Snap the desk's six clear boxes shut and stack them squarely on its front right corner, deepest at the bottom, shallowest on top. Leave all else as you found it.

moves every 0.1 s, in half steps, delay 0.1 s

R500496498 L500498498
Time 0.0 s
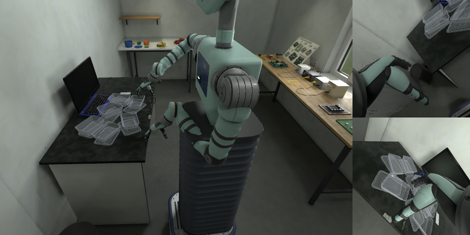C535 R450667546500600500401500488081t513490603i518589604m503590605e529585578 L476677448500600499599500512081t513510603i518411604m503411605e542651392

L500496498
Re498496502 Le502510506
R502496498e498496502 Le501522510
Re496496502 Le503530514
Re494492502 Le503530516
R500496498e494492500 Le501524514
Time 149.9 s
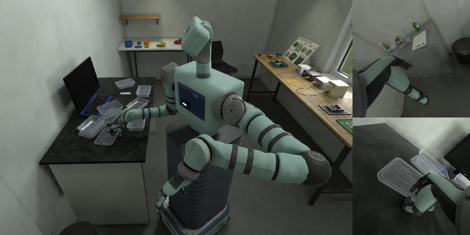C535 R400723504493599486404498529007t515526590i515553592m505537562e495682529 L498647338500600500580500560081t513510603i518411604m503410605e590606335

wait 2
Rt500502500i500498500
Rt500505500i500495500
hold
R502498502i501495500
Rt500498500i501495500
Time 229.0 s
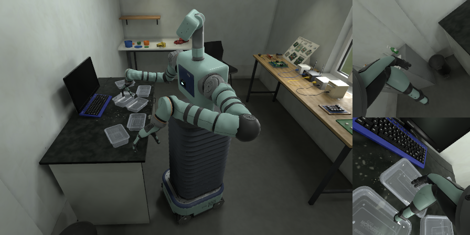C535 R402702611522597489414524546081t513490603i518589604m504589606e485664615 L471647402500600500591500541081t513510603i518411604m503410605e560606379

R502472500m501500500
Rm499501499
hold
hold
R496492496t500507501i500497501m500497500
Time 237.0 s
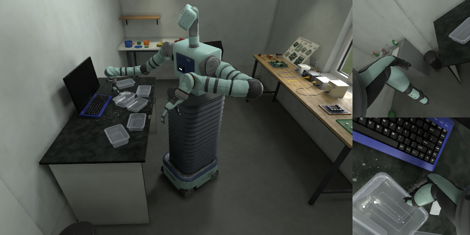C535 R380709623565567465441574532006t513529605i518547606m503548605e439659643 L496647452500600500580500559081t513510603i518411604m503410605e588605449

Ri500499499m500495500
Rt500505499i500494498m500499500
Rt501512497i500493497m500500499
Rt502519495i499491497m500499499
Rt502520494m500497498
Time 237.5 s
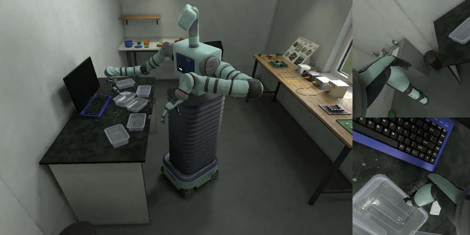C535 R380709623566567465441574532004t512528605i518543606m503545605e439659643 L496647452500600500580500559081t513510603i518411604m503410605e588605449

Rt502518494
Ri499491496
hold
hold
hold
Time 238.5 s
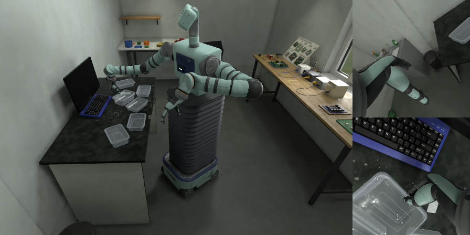C535 R379702624566568467440574531003t513530605i517545606m503546605e438656645 L495647452500600500580500559081t513510603i518411604m503410605e588605449

R503422516500488500500
R508426525500482500500
R516436533500478498500e495452548
R521454541500472498500e503452552
R523472548500468498500e509464545
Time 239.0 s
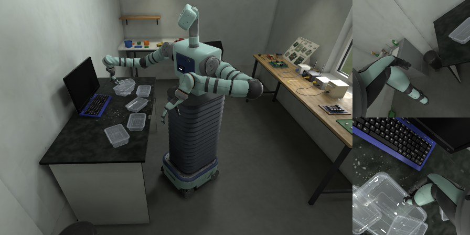C535 R382685632571568481435573520003t513530605i517545606m503546605e437646657 L496647452500600500580500559081t513510603i518411604m503410605e588605449

R525486552500464498500e514476537
R527492552498464498500
R527494552498464500500
R529498554500464500500e522490529
R529498552502464498500
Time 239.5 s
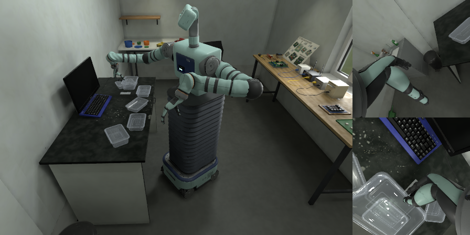C535 R389683647573568506432573496003t513530605i517545606m503546605e443642666 L495647452500600500580500559081t513510603i518411604m503410605e588606449

R529496552500464498500
R527496552500464500500
R527498552500464500500e528494528
R529498552500464498500
R529496552502464498500t501516494m501495497
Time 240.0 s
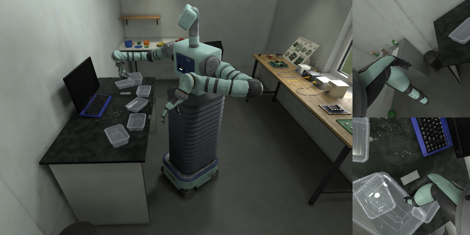C535 R397684662567568531438573473003t513530605i517545606m503546605e451642674 L495647452500600500580500559081t513510603i518411604m503410605e588606449

R529496552502462500500
R531498552500464500500
R531500552500464498500e537504518
R529500552500464498500e537502518
R529502552500464500500
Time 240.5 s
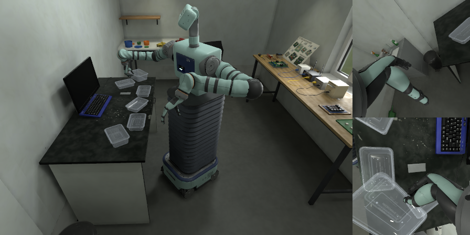C535 R404684678552568552451573453003t512530605i517545606m504546605e462644679 L496647452500600500580500559081t513510603i518411604m503410605e588606449

R531504552502464500500
R531506552502464500500
R531508552500464500500
R531508554502462498500e538530494
R531510554502462498500
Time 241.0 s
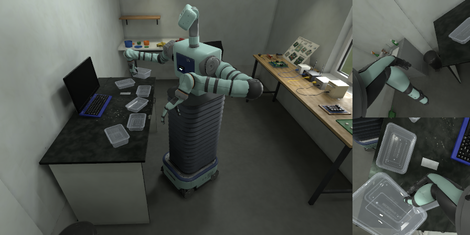C535 R411687693530568567470573439003t512530605i517545606m504546605e474651679 L496647452500600500580500559081t513510603i518411604m503410605e587606449

R531514554502464500500
R531516554502464500500
R529518552500464500500
R529518550500466500500
R525516544502472500500
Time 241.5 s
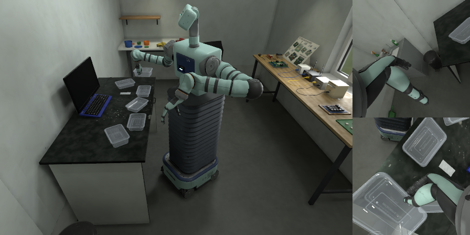C535 R419692708505568573493573432003t512530605i517545606m504546605e484656678 L496647452500600500580500559081t513510603i518411604m503410605e587606449

R520512533502476500500
R513508521502484500500
R507502512502490500500
R506500506
hold
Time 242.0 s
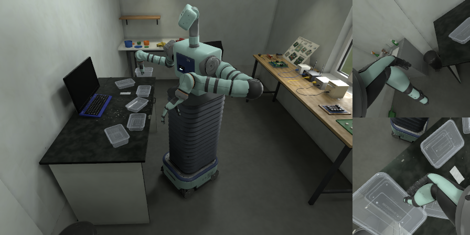C535 R421695714495567574502574433003t512530605i517545606m504546605e488657678 L496647452500600500580500559081t513510603i518411604m503410605e587606449

hold
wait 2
R500510500500502502500
R500526500e497518486
R500540500500502502500e497522480
R500548500500502504500e499520482
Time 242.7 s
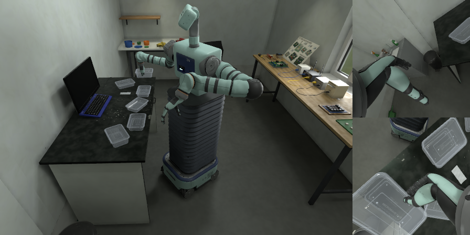C535 R421699714496568574501574432003t512530605i517545606m504546605e488660675 L496647452500600500580500559081t513510603i518411604m503410605e587606449

R502540500e501514486
R502526498e500510492
R502512498e500506496
R502506500
Rt502516494i500491497
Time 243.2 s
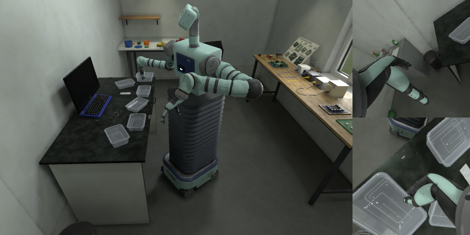C535 R421708714495568574499574432003t512530605i517545606m504546605e488662673 L496647452500600500580500559081t513510603i518411604m503410605e587606449

hold
hold
Rt502513495i499492497
Rt501506499i499497499m500498499
Rt500499500i499500500m500501500
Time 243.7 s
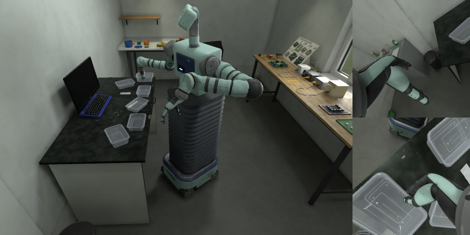C535 R421708714495568574499574432003t513530605i518545606m504546605e488662673 L496647452500600500580500559081t513510603i518411604m503410605e587606449

Ri500501500
Rt500499500i500502500m500502500
Rt500498500i500503500m500502500
Rt500496500i500506500m500505500
Rt500492499i500512498m500509500
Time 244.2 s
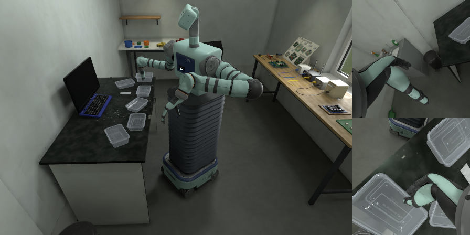C535 R421708714495568574499574432009t512527605i518548606m504549605e488662673 L496647452500600500580500559081t513510603i518411604m503410605e587606449

Rt500495499i500509499
Ri500506499m499504500
Ri500501500m499501500
hold
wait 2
R502492494
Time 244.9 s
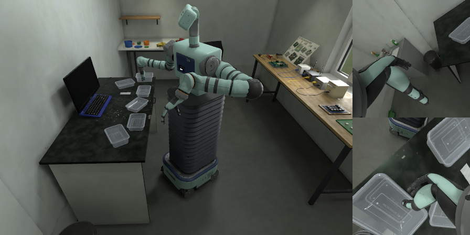C535 R421708714495568574499574432022t512522604i518557605m503556605e488662673 L496647452500600500580500559081t513510603i518411604m503410605e587606449

R503486486
R502480470498498500500
R503478452498492500500
R504480432500484500500
R505486416500478500500
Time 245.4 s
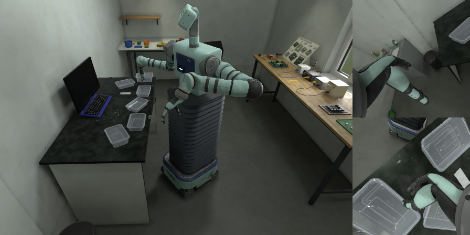C535 R421704706492568573502573432022t512522604i518557605m503556605e492664672 L496647452500600500580500559081t513510603i518411604m503410605e587606449

R506492404500474500500e521518481
R506496396500470498500e517520477
R505498394498468498500e513516481
R505498394498468498500e509514483
R505498394498468498500e503516482
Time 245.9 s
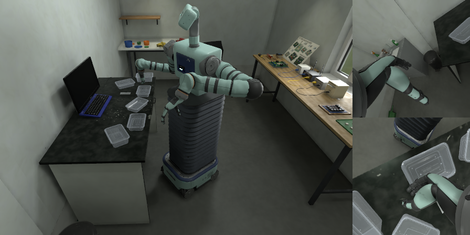C535 R422703678473567569521574436022t512522604i518557605m503556605e497668667 L496647452500600500580500559081t513510603i518411604m503410605e587606449

R505498394498468500500e497516482
R500498396500468500500e489516481
R496498396500468498500e479516479
R492498397498468498500e470518474
R486498399498468500500e462520472
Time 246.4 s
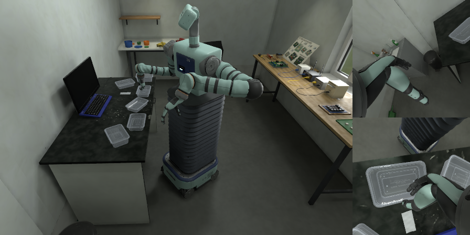C535 R421703648454567558540574446022t512522604i518557605m503556605e493673661 L496647452500600500580500559081t513510603i518411604m503410605e587606449

R484498399498468500500e456520467
R486498399498468498500e454518463
R494498397500470500500e458518459
R502498398500470500500e465518454
R510496398498470500500e471518452
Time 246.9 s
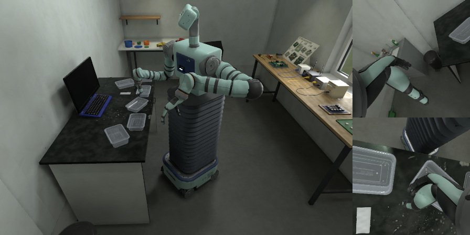C535 R417703619439567542554574461022t512522604i518557605m503556605e481678650 L496647452500600500580500559081t513510603i518411604m503410605e587606449

R516496399498468500500e475516450
R520498401500468500500e477516448
R522498401500468500500e477514446
R518496403500466500500e475510444
R512496401498466498500e472506440
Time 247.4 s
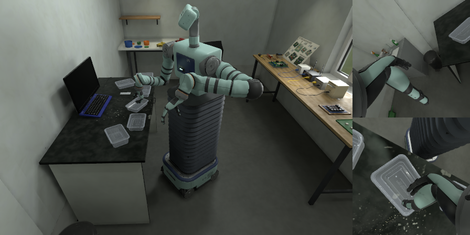C535 R422703589429567522564574479022t512522604i518557605m503556605e474682635 L496647451500600500580500559081t513510603i518411604m503410605e588606449

R508498400498468498500e468502438
R504498400500468500500e464500438
R502496400498468500500
R502496400498468500500
R502496400498468500500
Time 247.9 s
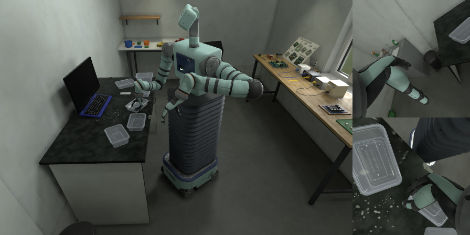C535 R423703560426567499567574500022t512522604i518557605m503556605e464681617 L496647451500600500580500559081t513510603i518411604m503410605e588606449

R502496400498468500500
R502496400500466500500
R502496400498466500500
R500496400498468500500e454460437
R500498402498468498500e454454435
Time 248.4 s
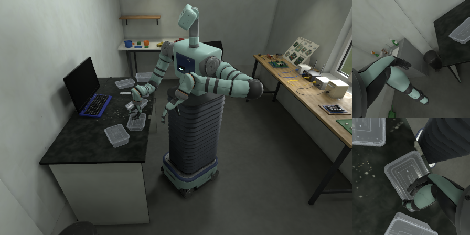C535 R423703530429567477563574522022t512522604i518557605m503556605e452673598 L496647451500600500580500559081t513510603i518411604m503410605e588605449

R499498414498470498500e458452441
R500496428498476500500e467456450
R499494450496484500500e480468465
R500494472496490498500e487480479
R501496490498494498500e493490492
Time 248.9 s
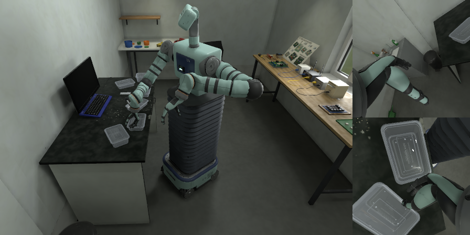C535 R423703509436567462557574535022t512522604i518557605m503556605e445663586 L496647451500600500580500559081t513510603i518411604m503410605e588605449

Re496496498
hold
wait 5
R500498504
hold
R500498504
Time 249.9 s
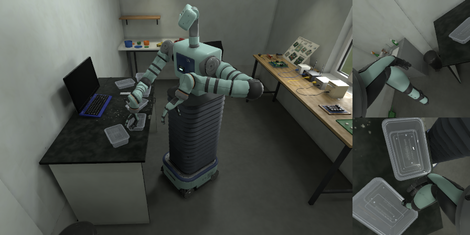C535 R423703508437567461557574536022t512522604i518557605m503556605e444663586 L496647451500600500580500559081t513510603i518411604m503410605e588605449

hold
hold
R494502500
R488510497
R484516493
R481520491
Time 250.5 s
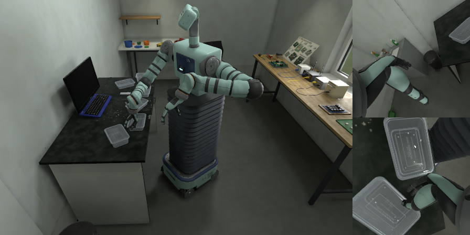C535 R421706507437567461557574536022t512522604i518557605m503556605e444662585 L496647451500600500580500559081t513510603i518411604m503410605e588605449

R481518491
R484514493
R488508495
R494504498
hold
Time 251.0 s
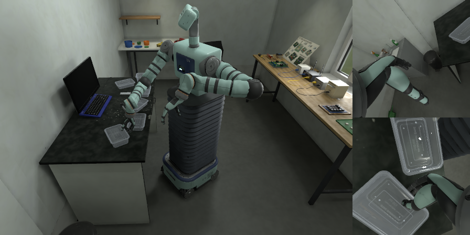C535 R417710505437567461557574536022t512522604i518557605m503556605e444660582 L496647451500600500580500559081t513510603i518411604m503410605e588605449

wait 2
Rt500502500i500498500m500498500
Rt500504500i500496500m500496500
Ri500496500m500496500
Rt500504500i500495500m500496500
Rt500503500i500495500m500495500
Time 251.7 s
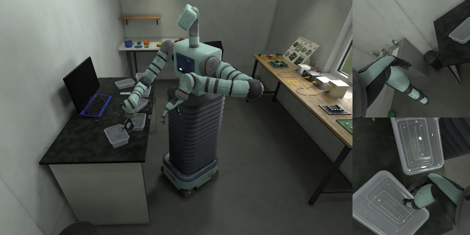C535 R417710504437567461557574536015t512525604i518553605m503553605e444661582 L496647451500600500580500559081t513510603i518411604m503410605e588605449

Rt500503500i500495500
Rt500503500i500495500m500495500
Rt500503500i500495500m500495500
Rt500503500i500495500m500495500
Rt500499500i500494500m500495500
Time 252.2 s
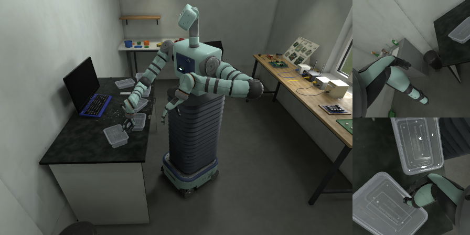C535 R417710504437567461557574536006t513528604i518546606m503546606e444661582 L496647451500600500580500559081t513510603i518411604m503410605e588605449

Rt501504499i499497499m500499499
Rt501510497i499495497m501499498
Rt502516495i499494496m501499498
Rt501515495m500497498
Ri499492497m500495498
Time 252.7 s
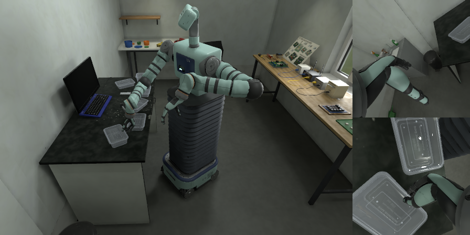C535 R417710504437567461557574536004t513530604i518546605m504546605e444661582 L496647451500600500580500559081t513510603i518411604m503410605e588605449

Rt501512496i499491497
hold
hold
R502490504
R504482506
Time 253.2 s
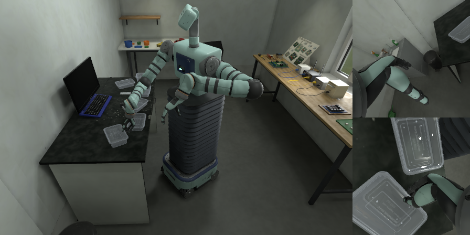C535 R417709505437567461557574536003t513530604i517545605m503546605e444661582 L496647451500600500580500559081t513510603i518411604m503410605e588605449

R505472514
R504460524498502498500
R504448538498508498500
R505442552500512498500
R504446570500518498500
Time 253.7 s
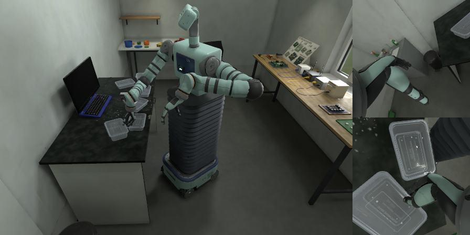C535 R418698513436568463560574532003t513530604i517545605m503546605e441662589 L496647451500600500580500559081t513510603i518411604m503410605e588605449

R503452584500524500500
R502464592500528500500
R502474600502530500500e490508569
R502480602502530500500e485500575
R500484604502532500500e469476586
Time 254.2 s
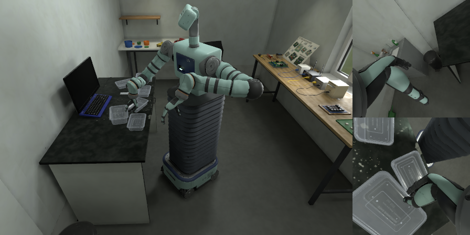C535 R419689539429567479565574515003t513530604i517545605m503546605e437665609 L496647451500600500580500559081t513510603i518411604m503410605e588605449

R501488606502532498500e466468590
R501490606502532498500e480472591
R499490606502532498500e492474590
R500488604502532498500e500472590
R496490604502532500500e506470591
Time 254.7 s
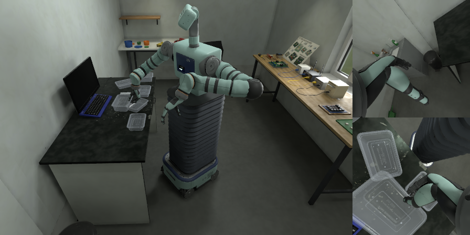C535 R419686568426568501568574496003t513530604i517545605m503546605e434657635 L496647451500600500580500559081t513510603i518411604m503410605e588605449

R490492604502532500500e514470589
R484492603502532500500e523470588
R478492601502532500500e529468584
R474492601500532500500t500513495m500496498e535468578
R472492600500532500500e539470575
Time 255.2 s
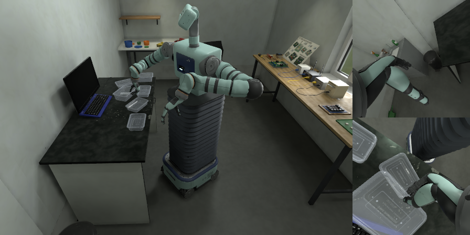C535 R414684597430568523563573476003t513530604i517545605m503546605e441649659 L496647452500600500580500559081t513510603i518411604m503410605e588605449

R476494601502530500500e544470569
R482494601502528500500e550472563
R490492604502528500500e558476560
R498492604502528500500e565482554
R504492604502526502500
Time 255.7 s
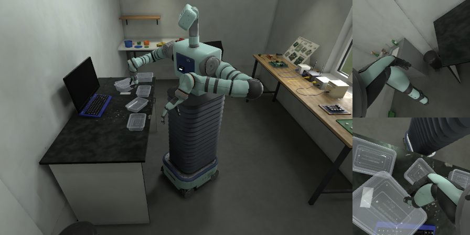C535 R410683626440569541555573459003t512530604i517545605m503546605e457642677 L496647452500600500580500559081t513510603i518411604m503410605e588606449

R512494603502528502500
R520494601502528500500e574488537
R526494600502528500500e578496529
R530494598502530500500e577496523
R530494598502532500500e571496516
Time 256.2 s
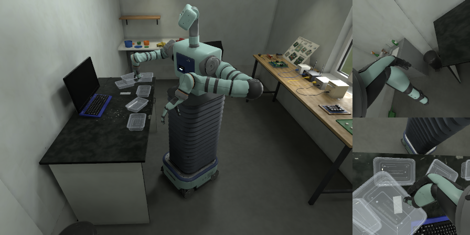C535 R416681654452568555542573446003t512530604i517545605m503546605e479639687 L496647452500600500580500559081t513510603i518411604m503410605e587606449

R526492600502532500500e565498512
R522492602502530500500e558498508
R514494601502530500500e544496505
R508494603502532500500e528498502
R504496604502532500500e518498501
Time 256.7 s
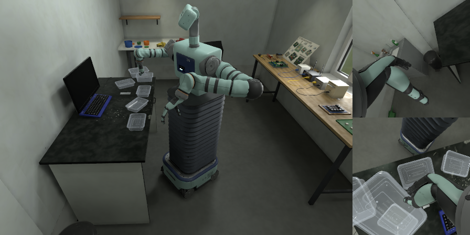C535 R421680683470568567525573436003t512530604i517545605m503546605e493639689 L496647452500600500580500559081t513510603i518411604m503410605e587606449

R502498602502530500500e506498500
R500500598502528500500e498504498
R500504590502526500500e492506498
R501506574502522500500e490506497
R501508554502518500500e488510495
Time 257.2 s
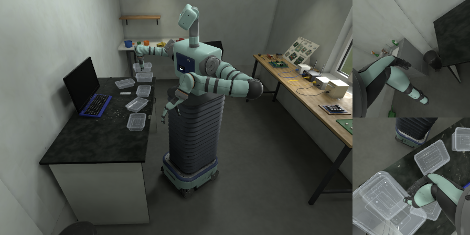C535 R421680709488568572508573432003t512530604i517545605m503546605e493639689 L496647452500600500580500559081t513510603i518411604m503410605e587606449

R502508534502510500500
R501508518502504500500
hold
R502500500500502500500
R502498498
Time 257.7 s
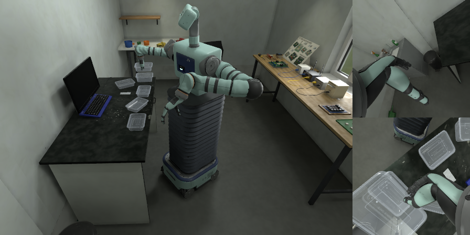C535 R421682714493568573504573432003t512530604i517545605m503546605e492640688 L496647452500600500580500559081t513510603i518411604m503410605e587606449

hold
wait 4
R502496498
R502496496
hold
hold
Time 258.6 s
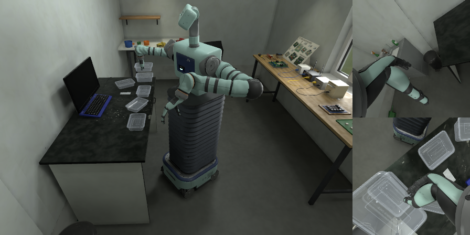C535 R421682714493568573504573432003t512530604i517545605m503546605e492640688 L496647452500600500580500559081t513510603i518411604m503410605e587606449

hold
R502510500
R502526502496498500500
R500540502494498502500
R500548502496500502500
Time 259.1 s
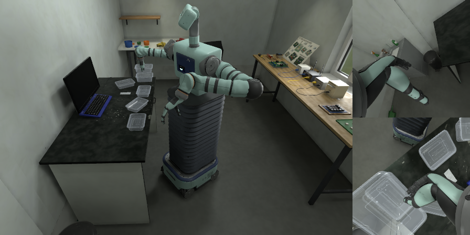C535 R421688714492570571505572431003t512530604i517545605m503546605e491644687 L496647452500600500580500559081t513510603i518411604m503410605e587606449

R502540500
R502526498498500500500
R502514498
R502506500
hold
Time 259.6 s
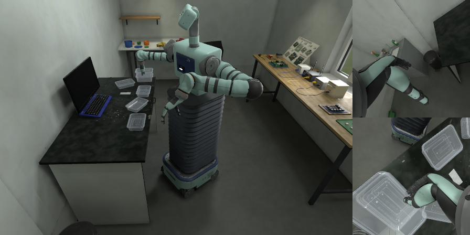C535 R422696714492571570505571429003t512530604i517545605m503546605e491648684 L496647452500600500580500559081t513510603i518411604m503410605e587606449

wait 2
Rt501506498i500496498m500498499
Rt501500500i500499500m500499500
Rt500499500i500501500m500501500
Rt500499500i500502500m500502500
Rt500498500i500502500m500503500
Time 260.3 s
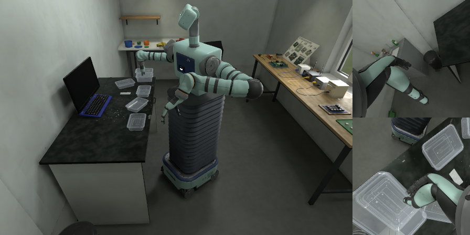C535 R422696714492571570505571429007t512528604i518547605m503547605e491648684 L496647452500600500580500559081t513510603i518411604m503410605e587606449

Rt500497500i500503500m500503500
Rt500492500i500510500m500509500
Rt500494500i500509500
Rt500497500
hold
hold
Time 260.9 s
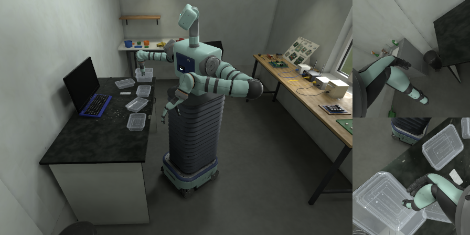C535 R422696714492571570505571429022t512522604i518557606m503557605e491648684 L496647452500600500580500559081t513510603i518411604m503410605e587606449

Rm501500500
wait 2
R502492494
R501486486e504502498
R494484474500496500500
R484486463502492500500
R469496450502486500500
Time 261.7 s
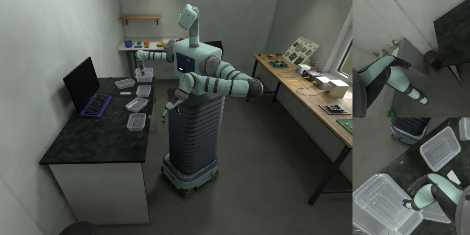C535 R420694710491570570506571430022t512522604i518557606m504557605e491647684 L496647452500600500580500559081t513510603i518411604m503410605e587606449

R452508441502480500500
R438520436502476498500e449520481
R430528434502472498500e440528472
R428530433502472500500e440526470
R428528435502472502500e440524466
